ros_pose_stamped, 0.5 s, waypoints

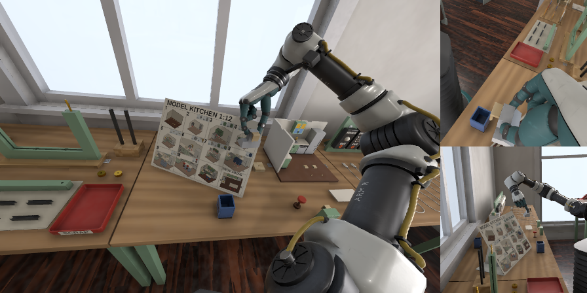R 319 -412 296, -35 21 -91, 56 83 -2, 10, tips 16 30 124, 16 66 125, 7 45 63, -10 43 56, -22 42 51. Base. Head -45 30. Camera 144 -69 504, 51 -61 -60, -70 -71 13
pose: {position: {x: 0.3193, y: -0.4122, z: 0.2961}, orientation: {x: -0.286, y: -0.935, z: -0.052, w: 0.203}}
gripper: {position: 0.0104}
thumb: {thumb_x: 0.0155, thumb_y: 0.0299, thumb_z: 0.1243}
index: {index_x: 0.0157, index_y: 0.0660, index_z: 0.1252}
middle: {middle_x: 0.0066, middle_y: 0.0448, middle_z: 0.0628}
ring: {ring_x: -0.0100, ring_y: 0.0433, ring_z: 0.0557}
little: {little_x: -0.0217, little_y: 0.0416, little_z: 0.0512}
base: {forward: 0.0000, left: 0.0000, turn_left: 0.000}
head: {pan: -0.787, tilt: 0.523}

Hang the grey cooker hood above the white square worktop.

pose: {position: {x: 0.3198, y: -0.4125, z: 0.2960}, orientation: {x: -0.286, y: -0.935, z: -0.052, w: 0.203}}
gripper: {position: 0.0000}
thumb: {thumb_x: 0.0172, thumb_y: 0.0419, thumb_z: 0.1212}
index: {index_x: 0.0172, index_y: 0.0540, index_z: 0.1221}
middle: {middle_x: 0.0066, middle_y: 0.0448, middle_z: 0.0627}
ring: {ring_x: -0.0103, ring_y: 0.0428, ring_z: 0.0558}
little: {little_x: -0.0212, little_y: 0.0412, little_z: 0.0516}
base: {forward: 0.0369, left: -0.0133, turn_left: -0.278}
